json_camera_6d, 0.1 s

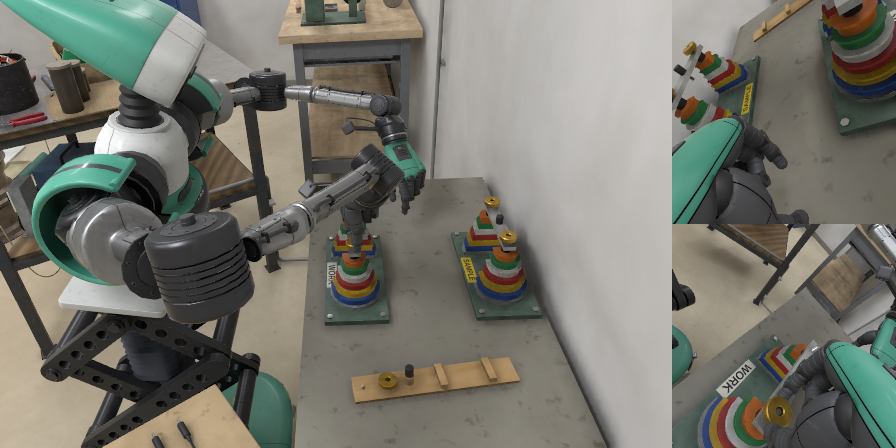R 32 30 975, 5 83 56, -24 -53 81, 12, tips 15 27 124, 15 65 125, 6 44 63, -10 42 57, -22 41 51. L 145 -49 1234, 4 83 55, -36 -50 79, 28, tips 15 -17 124, 15 -77 126, 6 -43 74, -10 -40 66, -22 -39 59. Base. Camera 1531, -5 -83 -56
{"right": {"position": [0.032, 0.030, 0.975], "rotation": [-0.970, 0.176, -0.168, -0.238, -0.530, 0.814], "gripper": 0.012, "thumb": [0.015, 0.027, 0.124], "index": [0.015, 0.065, 0.125], "middle": [0.006, 0.044, 0.063], "ring": [-0.010, 0.042, 0.057], "little": [-0.022, 0.041, 0.051]}, "left": {"position": [0.145, -0.049, 1.234], "rotation": [-0.933, 0.229, -0.277, -0.357, -0.501, 0.789], "gripper": 0.028, "thumb": [0.015, -0.017, 0.124], "index": [0.015, -0.077, 0.126], "middle": [0.006, -0.043, 0.074], "ring": [-0.010, -0.040, 0.066], "little": [-0.022, -0.039, 0.059]}, "base": [0.000, 0.000, 0.000]}

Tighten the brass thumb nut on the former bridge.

{"right": {"position": [0.033, 0.030, 0.974], "rotation": [-0.976, -0.067, 0.209, 0.211, -0.558, 0.803], "gripper": 0.000, "thumb": [0.020, 0.060, 0.111], "index": [0.021, 0.033, 0.111], "middle": [0.006, 0.044, 0.063], "ring": [-0.010, 0.042, 0.056], "little": [-0.021, 0.041, 0.051]}, "left": {"position": [0.145, -0.049, 1.234], "rotation": [-0.933, 0.229, -0.277, -0.357, -0.501, 0.788], "gripper": 0.028, "thumb": [0.015, -0.017, 0.124], "index": [0.015, -0.077, 0.126], "middle": [0.006, -0.043, 0.073], "ring": [-0.010, -0.040, 0.066], "little": [-0.021, -0.039, 0.058]}, "base": [0.000, 0.000, 0.000]}
